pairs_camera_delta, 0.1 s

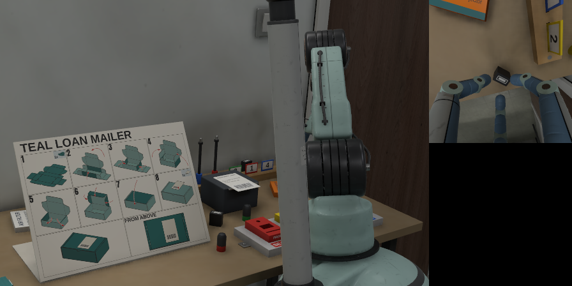R 310 55 1996, -5 95 30, 21 -28 93, 36, tips 0 -26 147, 23 13 147, -23 13 147. Base. Camera 702, 5 -95 -30

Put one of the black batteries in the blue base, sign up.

position x=+0 y=+11 z=+1 grip=-1 index index_x=+0 index_y=+0 index_z=+0 middle middle_x=+0 middle_y=+0 middle_z=-1
